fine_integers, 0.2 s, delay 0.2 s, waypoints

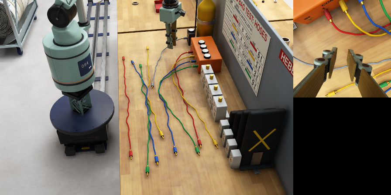R 661 214 903, 4 1 -100, -1 -100 -1, 28. Base. Camera 1419 -1261 1895, -41 64 -65, 86 51 -4
66081,21424,90252,-31284,184,-548,2831,0,0,0

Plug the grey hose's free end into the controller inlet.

66623,15957,89500,-31404,2790,-366,2830,-1,12,3
